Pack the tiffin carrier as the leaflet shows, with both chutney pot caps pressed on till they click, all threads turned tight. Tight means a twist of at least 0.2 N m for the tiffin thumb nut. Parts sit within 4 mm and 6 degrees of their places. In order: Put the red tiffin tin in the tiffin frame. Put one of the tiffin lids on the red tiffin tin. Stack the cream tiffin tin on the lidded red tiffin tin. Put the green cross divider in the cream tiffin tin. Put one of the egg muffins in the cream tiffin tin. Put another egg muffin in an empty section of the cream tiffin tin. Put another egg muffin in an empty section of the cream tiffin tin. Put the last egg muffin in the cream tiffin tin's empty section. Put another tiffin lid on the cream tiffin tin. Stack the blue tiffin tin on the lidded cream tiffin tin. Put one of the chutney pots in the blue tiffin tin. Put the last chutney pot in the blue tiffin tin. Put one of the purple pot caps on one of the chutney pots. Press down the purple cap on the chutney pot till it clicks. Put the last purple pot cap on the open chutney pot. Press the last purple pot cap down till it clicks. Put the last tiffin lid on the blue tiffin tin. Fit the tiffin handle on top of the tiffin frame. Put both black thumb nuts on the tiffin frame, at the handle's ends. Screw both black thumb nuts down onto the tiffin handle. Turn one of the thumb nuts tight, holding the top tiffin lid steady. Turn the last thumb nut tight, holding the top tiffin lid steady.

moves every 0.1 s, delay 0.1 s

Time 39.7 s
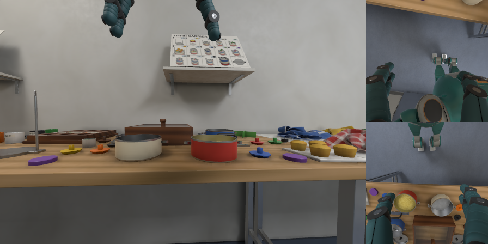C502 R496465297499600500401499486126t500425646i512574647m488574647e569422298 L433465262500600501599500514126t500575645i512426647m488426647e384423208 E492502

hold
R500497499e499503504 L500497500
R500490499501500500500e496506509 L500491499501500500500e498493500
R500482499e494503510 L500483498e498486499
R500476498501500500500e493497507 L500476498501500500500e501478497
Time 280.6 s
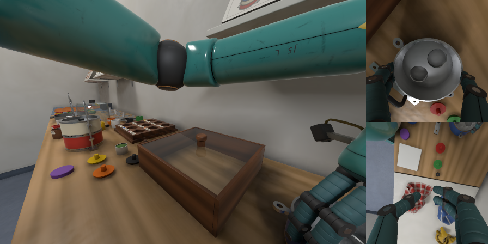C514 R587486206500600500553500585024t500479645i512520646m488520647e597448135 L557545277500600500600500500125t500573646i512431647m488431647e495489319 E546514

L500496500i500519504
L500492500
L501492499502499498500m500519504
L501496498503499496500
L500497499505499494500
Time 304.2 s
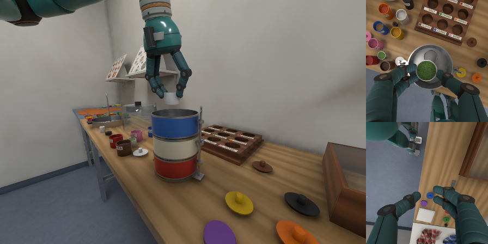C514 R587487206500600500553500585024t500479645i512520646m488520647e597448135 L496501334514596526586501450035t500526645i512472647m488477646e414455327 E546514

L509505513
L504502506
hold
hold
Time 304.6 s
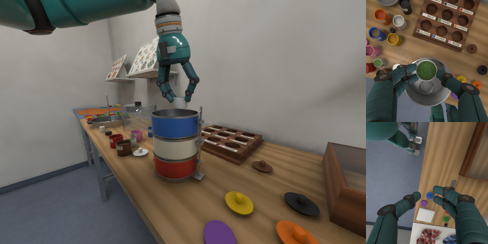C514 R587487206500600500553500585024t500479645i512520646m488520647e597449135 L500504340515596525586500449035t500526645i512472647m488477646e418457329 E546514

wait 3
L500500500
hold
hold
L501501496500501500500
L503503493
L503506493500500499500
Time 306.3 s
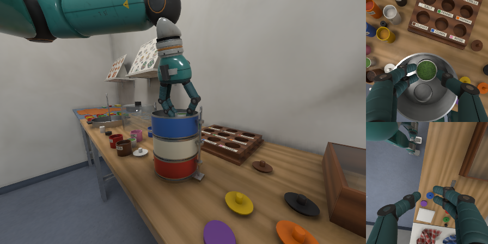C514 R587487206500600500553500585024t500479645i512520646m488520647e597449135 L501516337516595525586499449035t500526645i512472647m488477646e418461330 E546514

L500506500
L500505500
L500505500
hold
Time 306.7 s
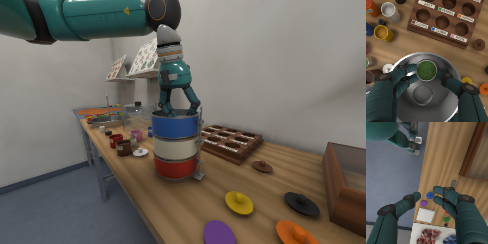C514 R587487206500600500553500585024t500479645i512520646m488520647e597449135 L501518337516595525586499449035t500526645i512472647m488477646e418462330 E546514

hold
Lt500496499i500504499m500501499
Lt500499500i500501500m500501500
Lt500501500i500499500m500499500
Lt500502500i500498500m500498500
Lt500502500i500498500m500498500
Lm500498500
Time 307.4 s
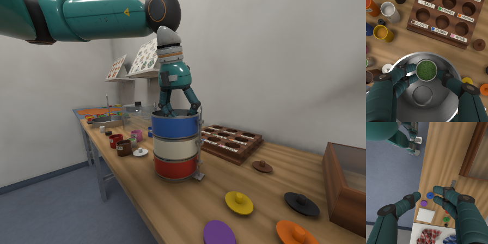C514 R587487206500600500553500585024t500479645i512520646m488520647e597449135 L501519337516595525586499449037t500527646i512471647m488476646e418462331 E546514

L500499500t500501500i500501500m500497500
L500495500t500501500i500502500
L500490500
L500482500
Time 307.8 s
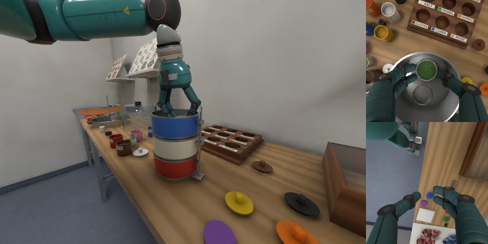C514 R587487206500600500553500585024t500479645i512520646m488520647e597449135 L501518337516595525586499449040t500529646i512471647m488472646e418462330 E546514

L500477500499500501500e502490499
L501477500496500503500e506492501
L501479501493500504500e510494502
L501482501490500506500
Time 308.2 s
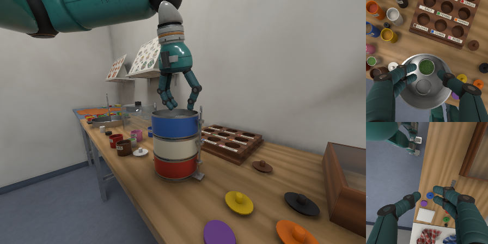C514 R587487206500600500553500585024t500479645i512520646m488520647e597449135 L501508337514597522586499449040t500529646i512472647m488472646e419459330 E546514

L501486501488500507500
L501489500488500507500
L501490500490500506500
L500493500493500505500
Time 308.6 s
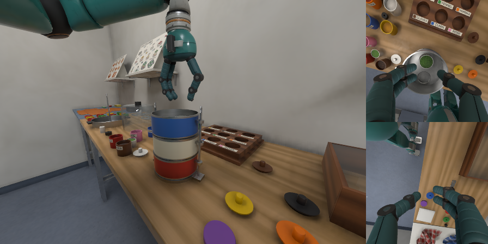C514 R587487206500600500553500585024t500479645i512520646m488520647e597449135 L501502337504600505586499449040t500529646i512472647m488472646e425458332 E546514

L500496500496500503500
L500498501498500502500
hold
hold
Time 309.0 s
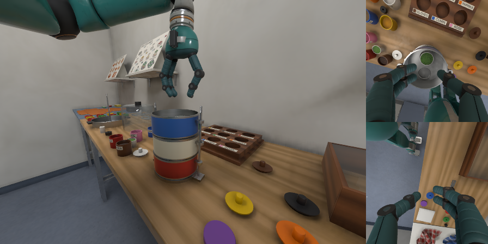C514 R587487206500600500553500585024t500479645i512520646m488520647e597449135 L501501337500600499586500449040t500529646i512472647m488472646e429458333 E546514

hold
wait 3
L499500501500498500500t500506500i500495500m500494500
L497500502500495500500
L494500504500492501500
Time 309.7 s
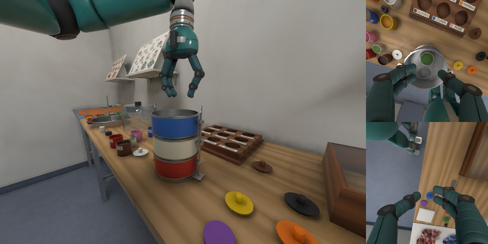C514 R587487206500600500553500585024t500479645i512520646m488520647e597449135 L501501338500600500587500451046t500532646i512470647m488469646e429458333 E546514

L492499505499489501500
L491499506499486501500
L490499508499483502500i500499500
L489499508499482502500
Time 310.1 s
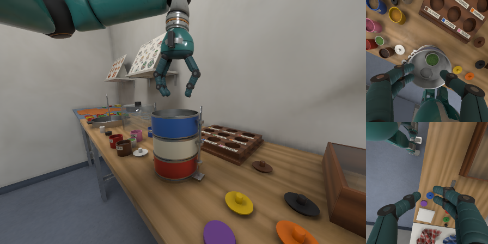C514 R587487206500600500553500585024t500479645i512520646m488520647e597449135 L498500340498600498595501468051t500535646i512467647m488466646e427458332 E546514

L489500508500482502500
L489500508500482502500
L489500508499483502500
L489501507499483502500
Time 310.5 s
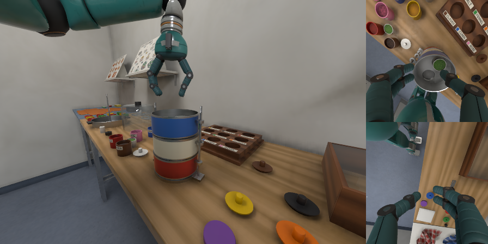C514 R587487206500600500553500585024t500479645i512520646m488520647e597449135 L493500344496600496600504495052t500535646i512466647m488466646e424457332 E546514

L489502507500482502500
L488502508500482503500
L489502508500482503500
L489503507500482502500
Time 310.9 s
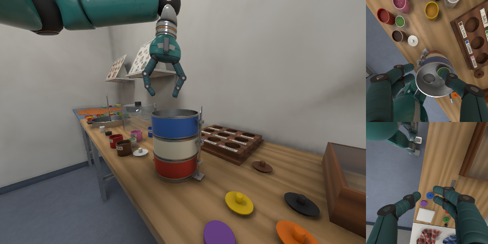C514 R587487206500600500553500585024t500479645i512520646m488520647e597449135 L488501347494600494597507522052t500535646i512466647m488466646e421457331 E546514

L489503507500482502500
L489504508500483503500
L490504508500483503500
L490505507500482503500
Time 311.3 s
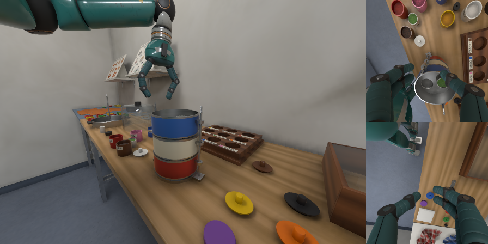C514 R587487206500600500553500585024t500479645i512520646m488520647e597449135 L483503350493599491588511547052t500535646i512466647m488466646e419457330 E546514

L490506507500482503500
L490507507501483503500
L490507507501483503500
L490508507501482503500
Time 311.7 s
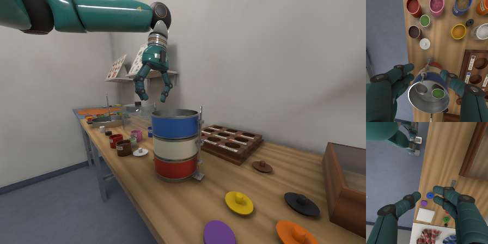C514 R587487206500600500553500585024t500479645i512520646m488520647e597449135 L479505353491599490571514569052t500535646i512466647m488466646e417457329 E546514

L490509507500482503500
L490509507500483503500
L490509507501483503500
L491509507501482503500
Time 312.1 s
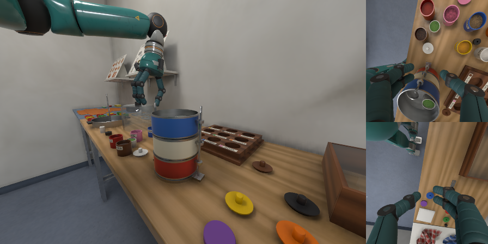C514 R587487206500600500553500585024t500479645i512520646m488520647e597449135 L474509356490599487550516585052t500535646i512466647m488466646e415458329 E546514

L491510506501482503500
L490510506501483503500e496499498
L490510507501483503500e498498499
L491510507501482504500
